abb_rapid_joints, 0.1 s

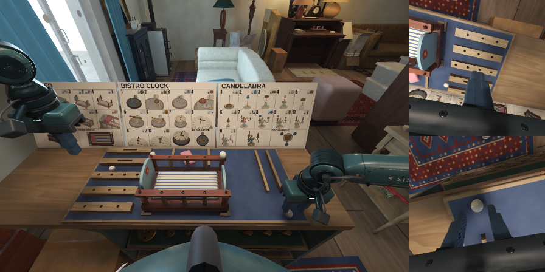R joints 95 65 -123 124 -105 65 -118, 343 -275 62, 0 0 -100, 1 100 0, 35. L joints 122 70 -113 113 102 -91 41, 399 329 266, 1 0 -100, 0 100 0, 0. Torso joints 485. Base. Head 0 41. Camera 113 0 561, 75 0 -66, 0 -100 0
T_ROB_R: MoveAbsJ [94.7,64.7,-123.2,123.5,-105.3,65.3,-117.7], vmax, fine, tool0;
T_ROB_R: g_MoveTo 35.5;
T_ROB_L: MoveAbsJ [121.7,69.8,-113.4,113.1,102.2,-91.5,41.2], vmax, fine, tool0;
T_ROB_L: g_MoveTo 0.0;
Set_torso [485.5];
Set_base [0.0,0.0,0.0];
Set_head [0.0,41.3];

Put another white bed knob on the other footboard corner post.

T_ROB_R: MoveAbsJ [92.5,63.7,-123.7,122.1,-107.0,63.4,-117.2], vmax, fine, tool0;
T_ROB_L: MoveAbsJ [121.7,69.7,-113.4,113.1,102.2,-91.5,41.2], vmax, fine, tool0;
T_ROB_L: g_MoveTo 0.2;
Set_base [0.1,0.0,0.0];
Set_head [-0.2,41.2];
